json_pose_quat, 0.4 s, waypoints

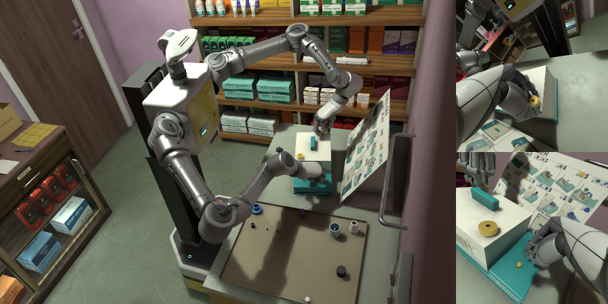R 566 -26 59, -5 29 -96, 90 43 9, 0, tips 18 47 132, 25 59 135, 6 56 131, -11 46 63. L 567 199 129, 0 1 -100, 73 68 1, 23, tips 15 -31 133, 26 -70 135, 6 -70 135, -11 -44 66. Base. Camera 832 -1060 1168, -39 65 -65, 91 37 -18
{"right": {"position": [0.566, -0.026, 0.059], "rotation": [0.098, -0.522, -0.840, -0.113], "gripper": 0.000, "thumb": [0.018, 0.047, 0.132], "index": [0.025, 0.059, 0.135], "middle": [0.006, 0.056, 0.131], "ring": [-0.011, 0.046, 0.063]}, "left": {"position": [0.567, 0.199, 0.129], "rotation": [0.000, 0.401, 0.916, 0.003], "gripper": 0.023, "thumb": [0.015, -0.031, 0.133], "index": [0.026, -0.070, 0.135], "middle": [0.006, -0.070, 0.135], "ring": [-0.011, -0.044, 0.066]}, "base": [0.000, 0.000, 0.000]}

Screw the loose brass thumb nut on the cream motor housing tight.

{"right": {"position": [0.564, -0.028, 0.049], "rotation": [0.103, -0.524, -0.838, -0.109], "thumb": [0.017, 0.051, 0.131], "index": [0.025, 0.056, 0.134], "middle": [0.006, 0.056, 0.133], "ring": [-0.011, 0.047, 0.061]}, "left": {"position": [0.566, 0.201, 0.128], "rotation": [-0.001, 0.015, 1.000, -0.004], "thumb": [0.016, -0.030, 0.134], "index": [0.026, -0.068, 0.136], "middle": [0.007, -0.067, 0.136], "ring": [-0.011, -0.044, 0.071]}, "base": [0.000, 0.000, 0.001]}
